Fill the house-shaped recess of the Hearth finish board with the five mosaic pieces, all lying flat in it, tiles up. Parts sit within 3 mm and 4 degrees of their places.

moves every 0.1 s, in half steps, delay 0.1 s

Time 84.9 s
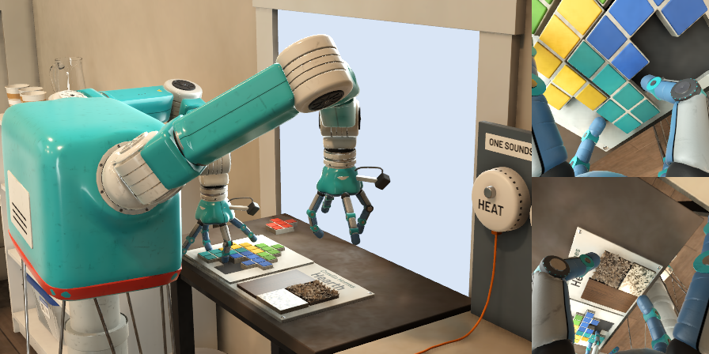C516 R534641643500600500403500478061t500463623i596500608m500537623r404500608e519556580 L471674711500600501552500415058t500537623i596500608m500466622r405500609e448602777

Lm500491502
Lm500491502
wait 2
L498484500t500502500m500490502
L500466504
L512452518498498500500m500499500
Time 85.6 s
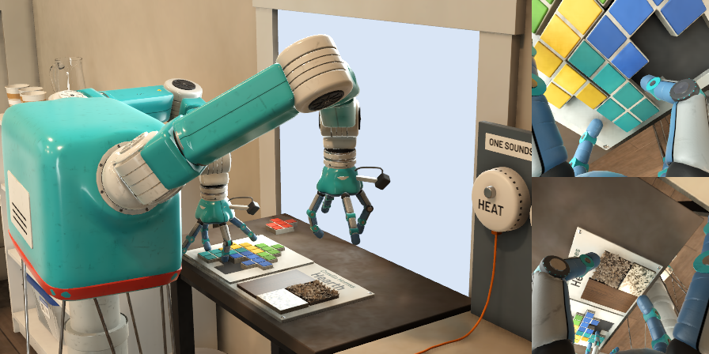C516 R534641643500600500403499478061t500463623i596500608m500537623r404500608e519557580 L471672712500600501552501415068t500538623i596500608m500456624r406500610e448600778

L522448536498496500500m500505499
L536456558498496500500m500507499
L550466576500494500500m500505499
L554478584500494500500
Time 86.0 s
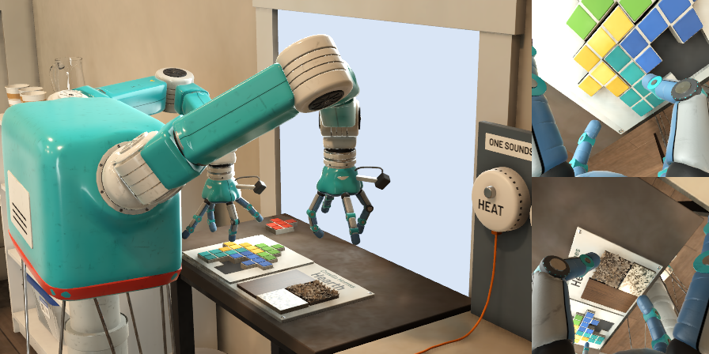C516 R534641643500600500403500478061t500463623i596500608m500537623r404500608e519556580 L477663721500600499555499416066t500539623i596500608m500459624r406500610e440594784

L554486586500494500500
L554492586500494500500
L554496586502494500500
L554500584502494500500
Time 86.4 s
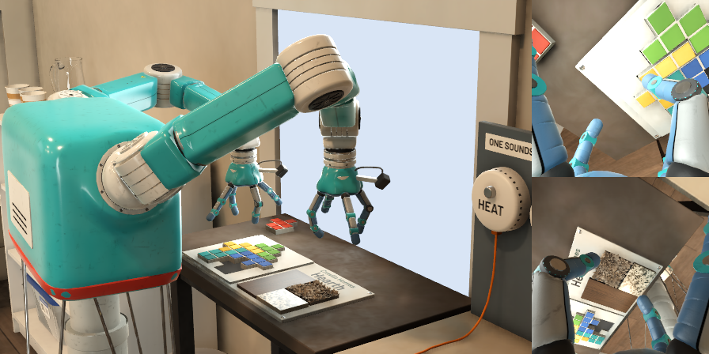C516 R534641643500600500403500478061t500463623i596500608m500537623r404500608e519556580 L488660738500600499558499419065t500539623i596500608m500461623r406500610e436593787

L554504584500494500500
L550508580500494500500
L544512570
L534516552502496498500
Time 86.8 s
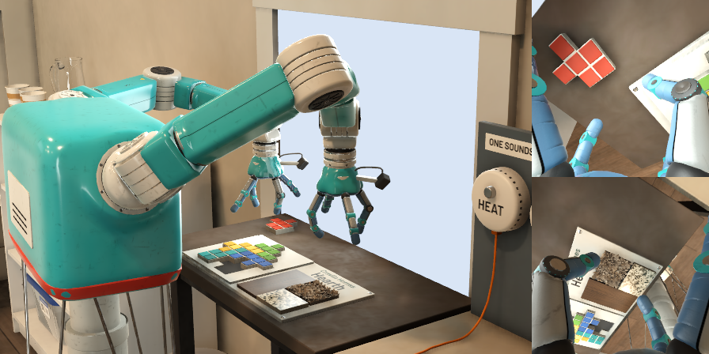C516 R534641643500600500403500478061t500463623i596500608m500537623r404500608e519556580 L501662758499600499562500422065t500539623i596500608m500461623r406500610e436596787

L522518536
L510512518
hold
hold
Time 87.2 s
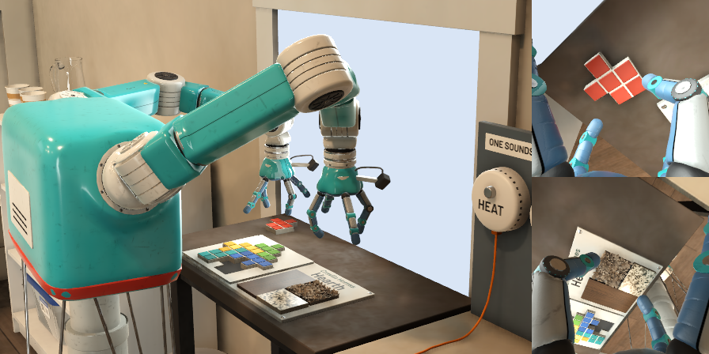C516 R534641643500600500403499478061t500463623i596500608m500537623r404500608e519556580 L506666765500600499563500423065t500539623i596500608m500461623r406500610e438598786

hold
L498504494
L496512490502502500500
L496526490
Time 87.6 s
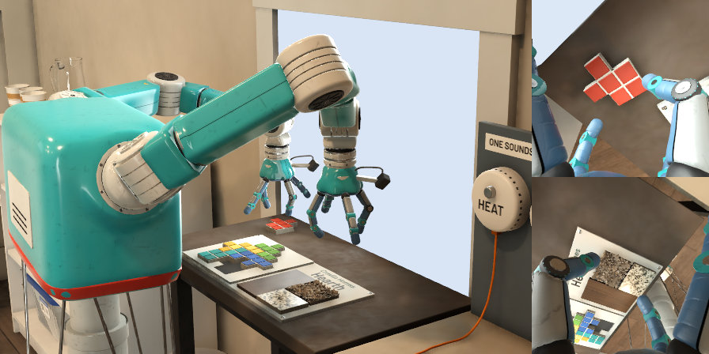C516 R534641643500600500403500478061t500463623i596500608m500537623r404500608e519556580 L506666765500600499563500423065t500539623i596500608m500461623r406500610e438599786

L496534492500502500500
L496536496e506516496
L498530498e504508496
L498516498e502506498
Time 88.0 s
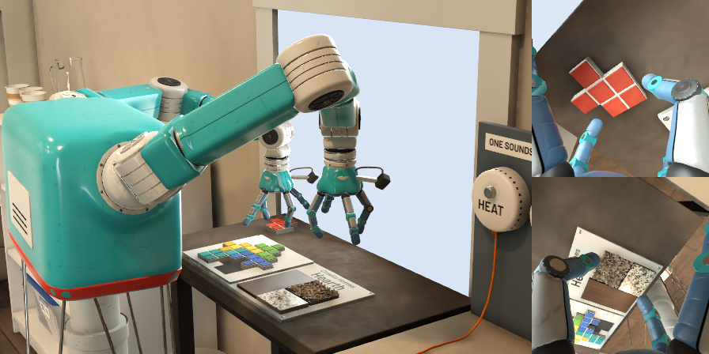C516 R534641643500600500403499478061t500463623i596500608m500537623r404500608e519557580 L505673763500600500562500422065t500539623i596500608m500461623r406500610e439602785

hold
L498498500
hold
hold
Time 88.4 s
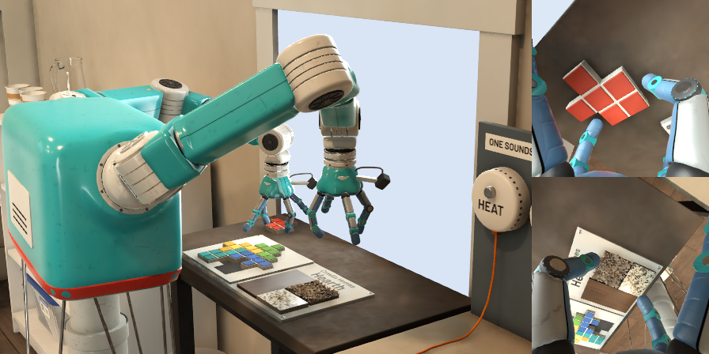C516 R534641643500600500403499478061t500463623i596500608m500537623r404500608e519556580 L505676763500600500562500422065t500539623i596500608m500461623r406500610e439603785

hold
Lt500491500m500508500r498500498
Lt500487500m500512500
Lt500487500m500512500
Lt500494500m500505500
Lt500494498m500508498r498500498
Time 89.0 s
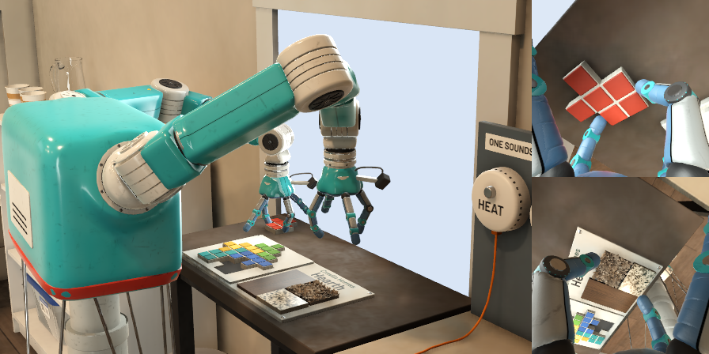C516 R534641643500600500403499478061t500463623i596500608m500537623r404500608e519556580 L505676763500600500562500422049t500530624i596500608m500468624r406500611e439603785

Lt500484493i497500502m500523491r501500500
Lt500475487i495500504m500535481r503500502
Lt500474486i495500504m500537479r504500503
Lt500474486i495500504m500538478r504500503
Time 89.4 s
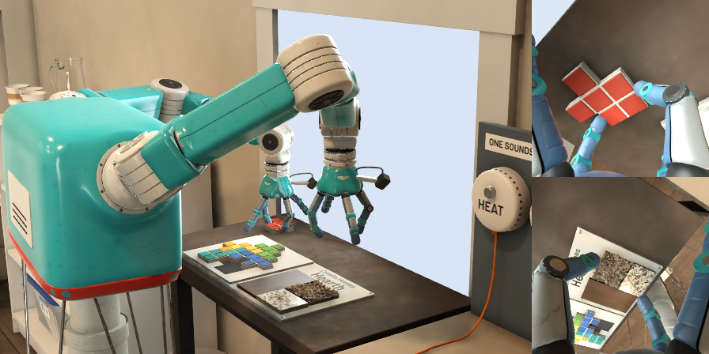C516 R534641643500600500403499478061t500463623i596500608m500537623r404500608e519556580 L505676763500600500562500422046t500528623i594500610m500469623r409500613e439603785

Lt500474487i495500504m500538479r503500502
Li494500504
Li494500504
Li494500504r499500499
